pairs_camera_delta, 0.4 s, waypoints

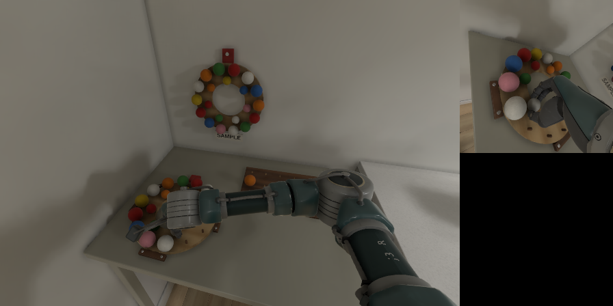R -161 227 586, 0 81 59, -53 -50 69, 24, tips 15 27 124, 24 66 125, 6 66 126, -10 43 56, -22 42 51. Base. Head -7 36. Camera 560, 0 -81 -58

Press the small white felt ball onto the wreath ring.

position x=+1 y=+2 z=+1 rotation rx=+0.0 ry=+0.0 rz=+0.0 grip=+7 thumb thumb_x=+0 thumb_y=-4 thumb_z=+0 index index_x=+0 index_y=+3 index_z=+0 middle middle_x=+0 middle_y=+4 middle_z=+0 ring ring_x=+0 ring_y=+0 ring_z=+0 little little_x=+0 little_y=+0 little_z=+0 | base forward=+0 left=+0 turn_left=+0.0
